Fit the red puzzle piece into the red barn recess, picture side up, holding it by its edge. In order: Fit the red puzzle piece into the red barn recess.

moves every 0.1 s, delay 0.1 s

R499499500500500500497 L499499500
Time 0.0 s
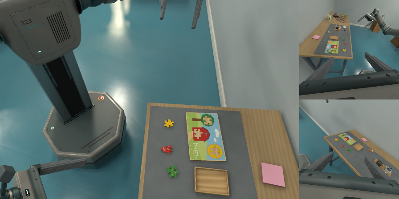C553 R465648292574555540556483419128e352655300 L529631443481555419405470502128e507646554

R504502505500503500500
R511506513501508501493
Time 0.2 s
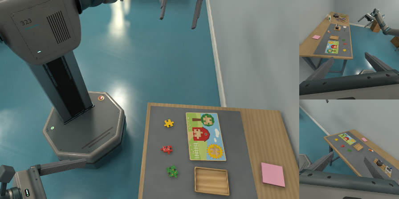C553 R465648292574555539556483419125e352655300 L529631443481555419405470502128e507646554

R522512523503516502500
R531516531504522503493
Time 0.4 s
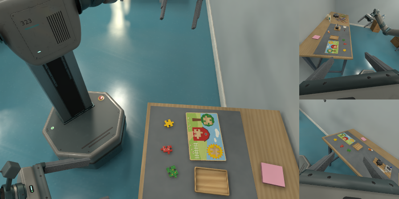C553 R467649294575555536552484416118e352656301 L529631443480555419405470502128e507646554

R537520536505527503500
R540522539505530504492e521525514
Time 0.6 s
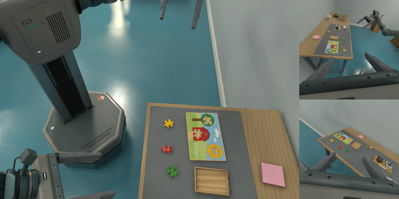C553 R475653301579556524537488408111e352661303 L529631443481555419405470502128e507646554

R540524539505531503500
R540523538505532503493
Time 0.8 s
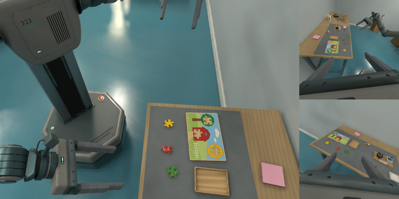C553 R482657308581558511520492402103e357665306 L529631443481555419405470502128e507646554

R538523535505532503500
R536523532506533503493
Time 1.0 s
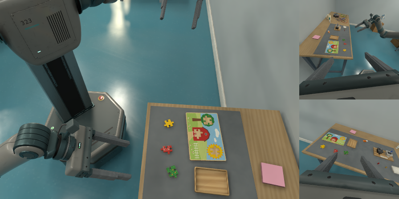C553 R487661313581559501506494400096e360668307 L529631443481555419405470502128e507646554

R533524530506533504500
R531524528506533504492
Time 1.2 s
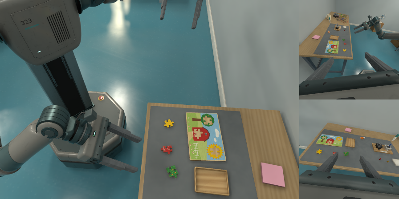C553 R495666319577562485482498402089e375674315 L529631443481555419405470502128e507646554

R529523526505533504500e566511537
R528524524505533504493e562498530
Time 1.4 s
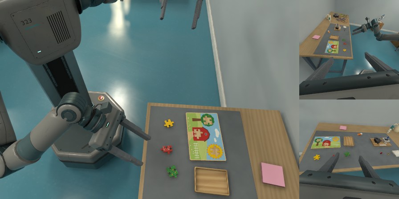C553 R500670324572564473464501407081e386677321 L529631443481555419405470502128e507646554

R526524522505533504500e559481519
R524524520505533505500e556466510
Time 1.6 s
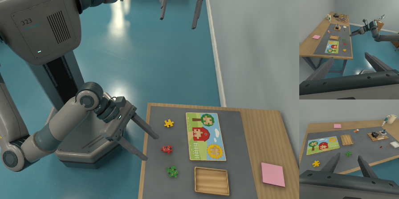C553 R505675328564567462447503415074e396675325 L529631443481555419405470502128e507646554

R521524518505533505500e556460511
R519523516505532504500e555464519
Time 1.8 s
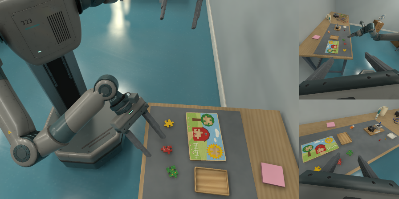C553 R509679331553570452431503427074e405668327 L529631443481555419405470502128e507646554

R517524514505532504500e553470527
R516524512506532504497e552472532
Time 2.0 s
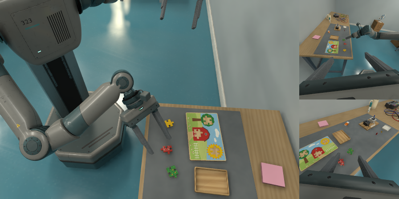C553 R512683334542572445419503442074e414663331 L529631443481555419405470502128e507646554

R514523511506531504500e548471532
R511521509505529504500e542471531
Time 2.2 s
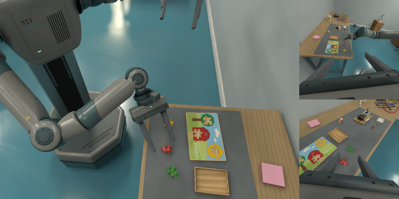C553 R515688336529575441409503458071e423658336 L529631443481555419405470502128e507646554

R508518507504525503500e535473528
R506515505504520502500e529476524
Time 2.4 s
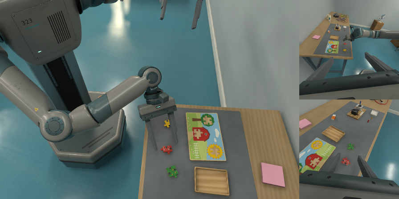C553 R517691337518577439404501473071e429654341 L529631443481555419405470502128e507646554

R504511503503515502500e521481519
R502508502502511501500e515486514
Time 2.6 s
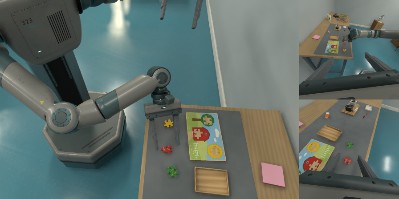C553 R518694337510579439401500484071e433650345 L529631443481555419405470502128e507646554

Re510491509
R499501501501503500500
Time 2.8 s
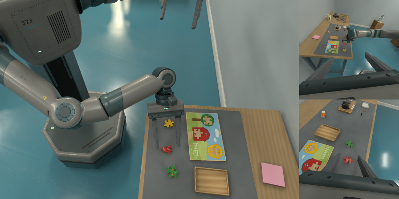C553 R519695338507579439401500489071e435648346 L529631443481555419405470502128e507646554

hold
R499499500
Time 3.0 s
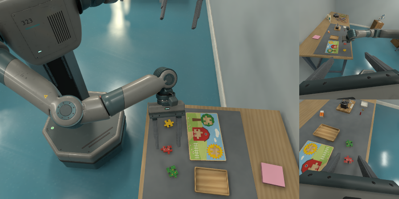C553 R519695338506579439401500490071e435648347 L529631443481555419405470502128e507646554

L498499500
hold
hold
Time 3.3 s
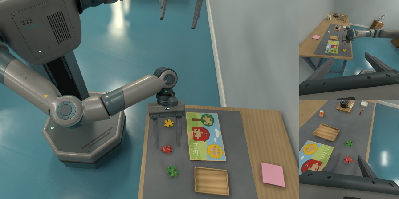C553 R519695338506579439401500489071e435648347 L529631443481555419405470502128e507646554

hold
hold
R498498500
hold
R498498500
R498498500
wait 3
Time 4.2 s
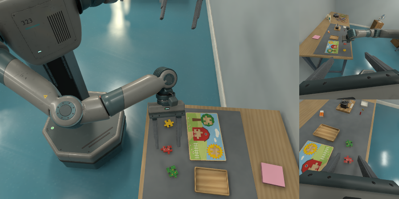C553 R518695338506579439401500489071e435648346 L529631443481555419405470502128e507646554

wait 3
R500505498500500500492e502496501
R501511497e501493499
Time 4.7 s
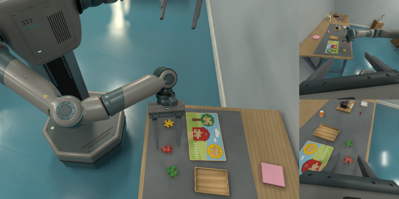C553 R518695338506579439401500489063e435647346 L529631443481555419405470502128e507646554

R501515495500500500492e502491498
R500516495500500499500e502491497
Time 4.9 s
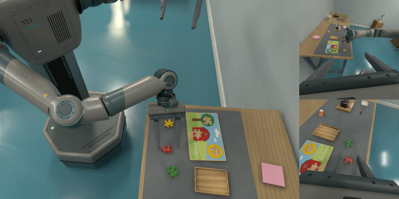C553 R519698337506579439401500489055e436646346 L529631443481555419405470502128e507646554

R499513495500500499493e501493497
R499510496e502494499
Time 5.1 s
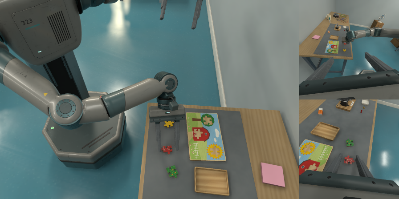C553 R519700336507579439401500489048e436645345 L529631443481555419405470502128e507646554

R499506497e503494500
R499503498e503495501
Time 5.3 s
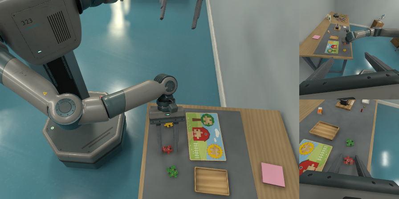C553 R519702335507579439401500490048e436644345 L529631443481555419405470502128e507646554

Re503495501
hold
